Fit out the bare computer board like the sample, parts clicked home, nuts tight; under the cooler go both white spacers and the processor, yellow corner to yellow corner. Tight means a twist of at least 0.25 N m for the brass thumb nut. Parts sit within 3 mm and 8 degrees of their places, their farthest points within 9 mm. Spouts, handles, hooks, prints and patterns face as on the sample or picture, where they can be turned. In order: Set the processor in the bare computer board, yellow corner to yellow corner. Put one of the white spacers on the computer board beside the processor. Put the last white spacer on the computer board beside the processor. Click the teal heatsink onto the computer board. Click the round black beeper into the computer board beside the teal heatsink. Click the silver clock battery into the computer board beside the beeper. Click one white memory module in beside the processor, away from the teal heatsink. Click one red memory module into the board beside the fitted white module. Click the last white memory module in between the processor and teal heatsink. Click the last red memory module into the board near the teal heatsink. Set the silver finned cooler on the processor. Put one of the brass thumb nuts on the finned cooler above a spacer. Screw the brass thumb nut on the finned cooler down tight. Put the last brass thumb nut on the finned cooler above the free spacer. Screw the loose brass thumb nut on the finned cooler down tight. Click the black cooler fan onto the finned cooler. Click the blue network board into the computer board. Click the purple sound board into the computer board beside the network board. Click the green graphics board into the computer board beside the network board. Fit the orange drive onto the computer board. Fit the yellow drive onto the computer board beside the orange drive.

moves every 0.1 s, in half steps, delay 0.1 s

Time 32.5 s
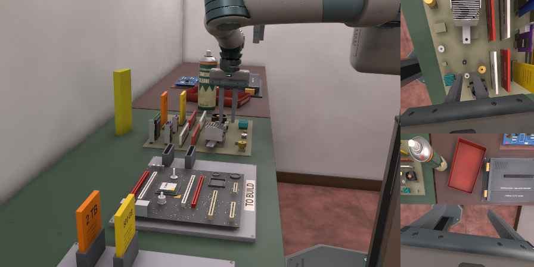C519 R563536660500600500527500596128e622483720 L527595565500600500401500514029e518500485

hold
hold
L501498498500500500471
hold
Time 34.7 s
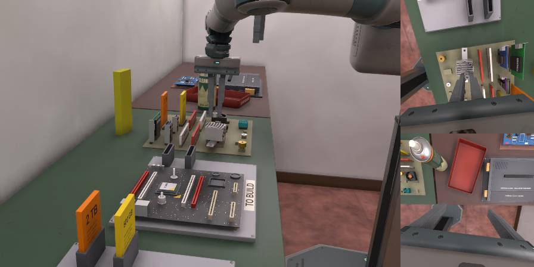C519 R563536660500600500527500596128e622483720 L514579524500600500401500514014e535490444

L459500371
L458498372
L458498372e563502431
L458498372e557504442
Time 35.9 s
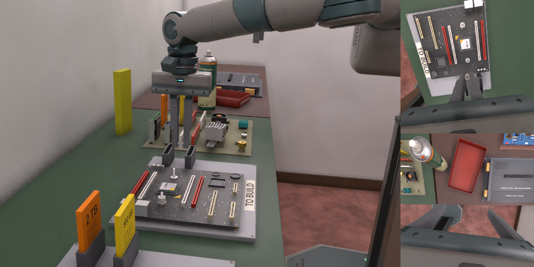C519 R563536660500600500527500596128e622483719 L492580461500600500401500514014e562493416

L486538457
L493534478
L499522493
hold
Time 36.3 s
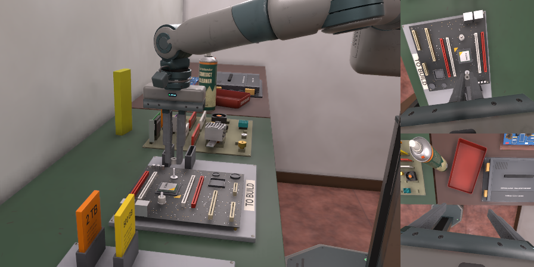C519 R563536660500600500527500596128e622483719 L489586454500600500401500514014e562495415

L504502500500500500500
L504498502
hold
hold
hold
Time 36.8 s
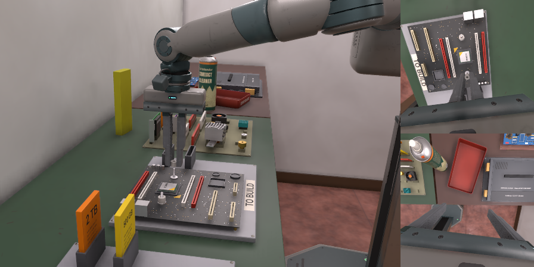C519 R563536660500600500527500596128e622483719 L489587454500600500401500514014e562495416

hold
L503496504
hold
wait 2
L502500501
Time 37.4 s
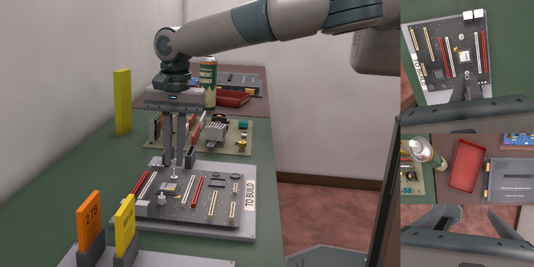C519 R563536660500600500527500596128e622483719 L489587454500600500401500514014e562495416

L502502501
L504506502
L504510502
L502510501
L502512501
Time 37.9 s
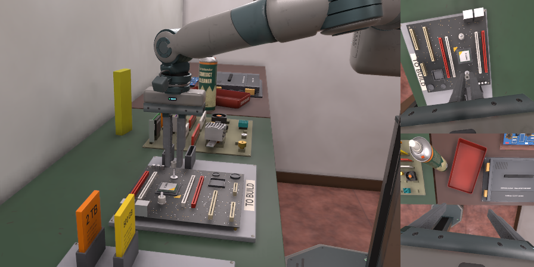C519 R563536660500600500527500596128e622483719 L490589454500600500401500514014e562496416

L502516501
L504520502
L502520501
L502518501
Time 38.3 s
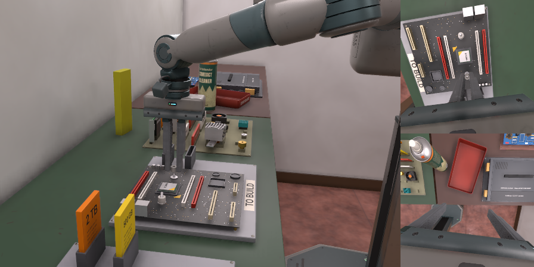C519 R563536660500600500527500596128e622483719 L490592454500600500401500514014e561497416

L502514501e490498506
L502510501
L502506501
hold
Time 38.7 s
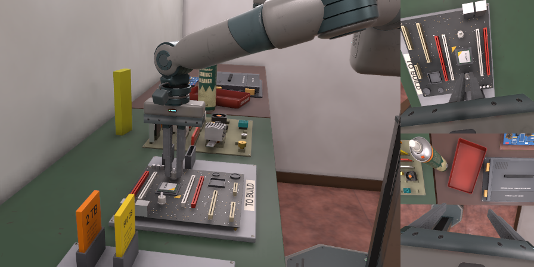C519 R563536660500600500527500596128e622483719 L489595454500600500401500514014e560496417

hold
hold
L502498501
hold
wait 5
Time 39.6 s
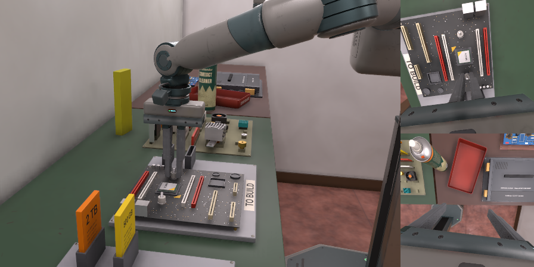C519 R563536660500600500527500596128e622483719 L489595454500600500401500514014e560496417

hold
L502498501500500500510
L502498501500500500506
L502500501
hold
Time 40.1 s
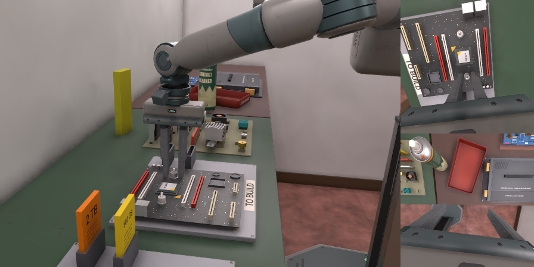C519 R563536660500600500527500596128e622483719 L489595454500600500401500514020e560497417

hold
L504490502
L504476502
L504454502
L504434502
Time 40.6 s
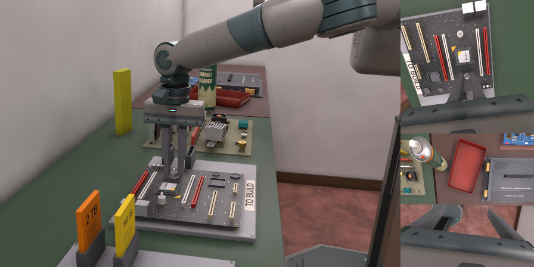C519 R563536660500600500527500596128e622483719 L489593454500600500401500514020e561496416

L511430514500496500500
L518442534500486500504
L531464561500474500500
L542482585500464500500
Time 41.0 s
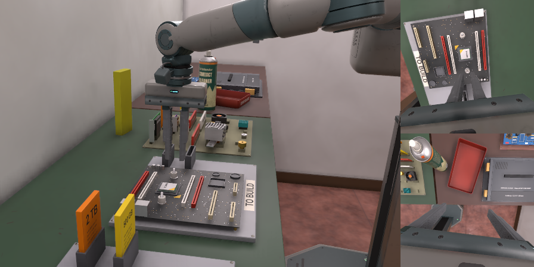C519 R563536660500600500527500596128e622483719 L491582458500600500400500510024e563494415

L550492604500458500500e474492520
L556496614500456500504e467488526
L559498618501454498500
L559498618501452498500
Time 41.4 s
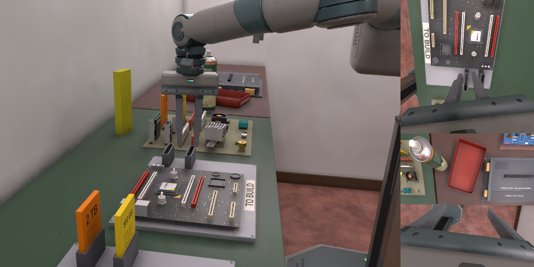C519 R563536660500600500527500596128e622483719 L498581473499600499401499489028e560493417

L559498618501452498500
L557498617502452501505
L559498618502452501500
L559498616502452501500e440496559
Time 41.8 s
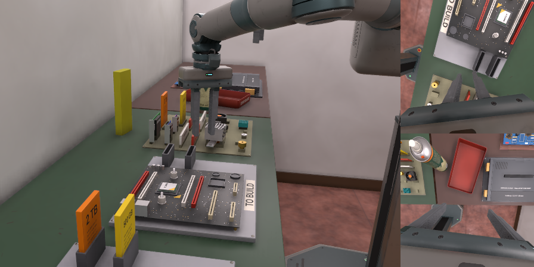C519 R563536660500600500527500596128e622483719 L509581495500600499409499458033e550492426

L559498616501452498500e434494572
L557498617503450499505e434492576
L557498617501450498500
L557498617502452501500
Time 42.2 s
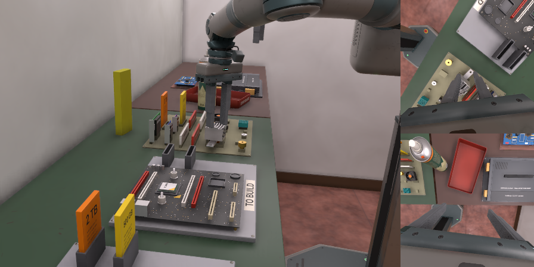C519 R563536660500600500527500596128e622483719 L517581513500600500423500437038e541491435

L559498618500452500500
L559500616502452501504e437504609
L559498616502452501500
L558498615503452499503
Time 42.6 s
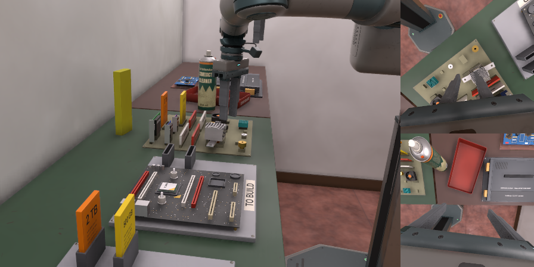C519 R563536660500600500527500596128e622483720 L527581533500600499444499417042e530492452

L558498615501452498500
L555502612501452498500e458512625
L550514600500458500500
L540532579502466501500
